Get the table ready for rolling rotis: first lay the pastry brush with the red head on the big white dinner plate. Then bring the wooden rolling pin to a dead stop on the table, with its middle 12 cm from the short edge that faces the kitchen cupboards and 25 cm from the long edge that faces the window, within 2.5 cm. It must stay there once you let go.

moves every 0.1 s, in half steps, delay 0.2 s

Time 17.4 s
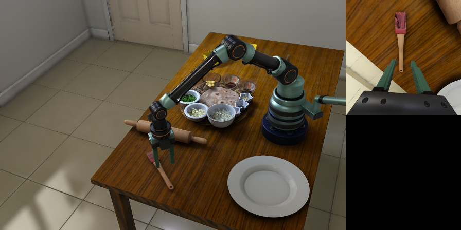C539 R475742476500600500594500535042

R493504502
hold
hold
R501502499499500501495
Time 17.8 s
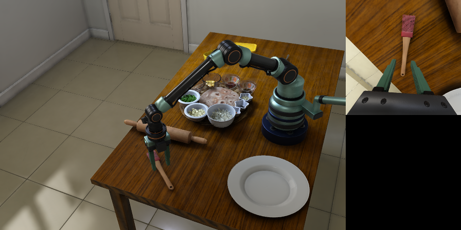C539 R472744476501600500591499541042

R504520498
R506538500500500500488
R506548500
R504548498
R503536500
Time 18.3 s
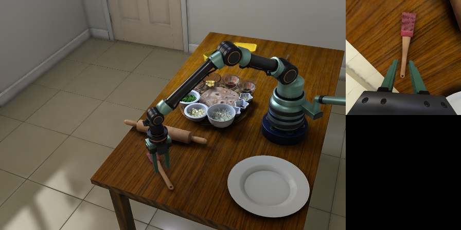C539 R472748476500600500591500541030

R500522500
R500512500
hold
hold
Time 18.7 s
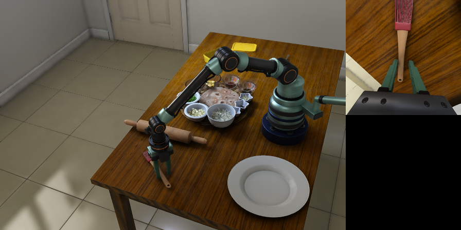C539 R473756476500600500591500541030

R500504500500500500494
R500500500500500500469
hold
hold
